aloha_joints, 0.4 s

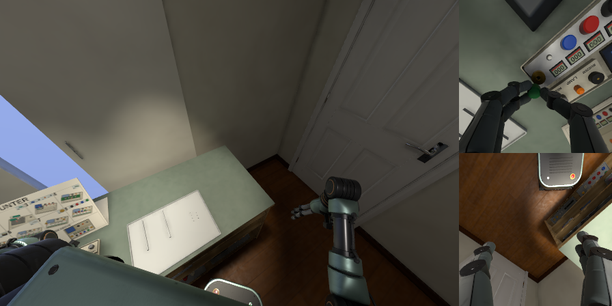R joints 10 5 106 5 -115 -89, 452 -258 1014, 0 0 -100, 0 100 0, 126, tips 0 -75 146, 12 74 147, -12 74 147. L joints -52 66 67 101 -35 -134, 114 661 855, 1 -4 -100, 4 100 -4, 11, tips 0 15 145, 12 -13 146, -12 -14 147. Torso joints 902. Base. Head 14 46. Camera 130 21 1664, 68 16 -72, 23 -97 0
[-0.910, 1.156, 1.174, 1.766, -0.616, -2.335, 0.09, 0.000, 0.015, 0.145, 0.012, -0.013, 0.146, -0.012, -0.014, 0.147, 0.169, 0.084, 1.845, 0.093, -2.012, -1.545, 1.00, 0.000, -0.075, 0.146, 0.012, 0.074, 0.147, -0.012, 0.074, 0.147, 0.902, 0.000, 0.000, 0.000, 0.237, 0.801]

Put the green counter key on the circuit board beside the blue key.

[-0.898, 1.097, 1.010, 1.935, -0.651, -2.632, 0.00, 0.000, -0.003, 0.136, 0.012, 0.001, 0.140, -0.012, 0.001, 0.141, 0.170, 0.085, 1.843, 0.093, -2.011, -1.545, 1.00, 0.000, -0.075, 0.146, 0.012, 0.074, 0.147, -0.012, 0.074, 0.147, 0.902, 0.000, 0.000, 0.000, 0.237, 0.801]
